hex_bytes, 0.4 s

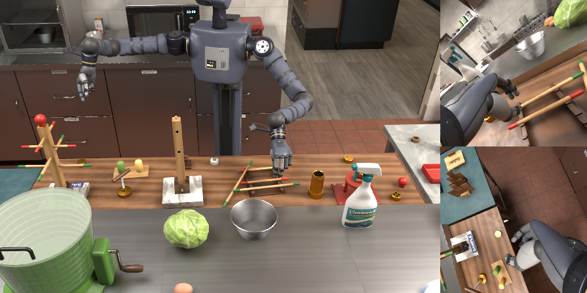R -607 847 1604, 18 63 -76, -57 69 44, 18, tips 15 23 124, 15 70 125, 7 43 74, -10 40 66, -21 39 59. L 209 1049 1304, -4 94 -33, -14 33 94, 19, tips 15 -30 124, 24 -64 125, 7 -64 125, -10 -40 66, -21 -39 60. Base. Camera 1127, -1 57 82, 100 2 0

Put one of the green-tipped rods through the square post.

8008008007FC808809CEA80080080080080080080080080080080080080080080080180483D800800800CC5800800800800800800800800800800800800800800800800800800
